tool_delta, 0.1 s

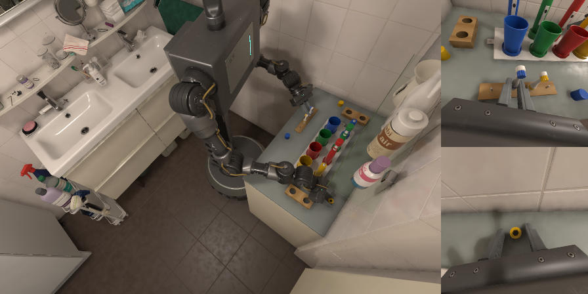R 341 1077 254, 64 70 -33, -45 0 -89, 45. L 326 1051 727, 46 62 -64, -81 0 -58, 13. Base. Camera 1093, -14 88 46, 99 16 0

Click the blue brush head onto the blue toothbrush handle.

R500500500 L543494500500500500487 B500500500
